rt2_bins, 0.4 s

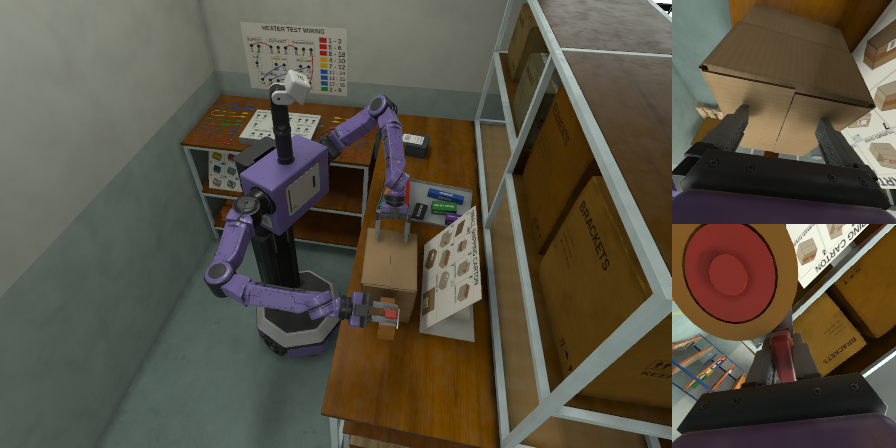R 705 -299 299, 83 54 -14, -39 74 55, 26. L 521 21 221, 24 -44 -86, 87 48 0, 94. Base. Camera 927 -859 1276, -42 56 -72, 81 59 -1

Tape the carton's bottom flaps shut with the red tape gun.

0 124 136 146 127 128 128 255 128 128 128 128 128 128 0 128 128 128
